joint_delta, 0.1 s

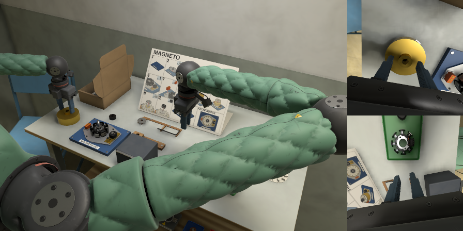R joints 113 52 -116 120 -82 76 -24, 662 -228 152, 0 1 -100, -100 4 0, 22. L joints 85 67 -94 123 84 -84 56, 627 337 60, -1 0 -100, 0 -100 0, 52. Torso joints 601. Base. Camera -133 -546 818, 73 34 -59, 43 -90 2

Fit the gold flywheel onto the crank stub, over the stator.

L491499497499491507500500
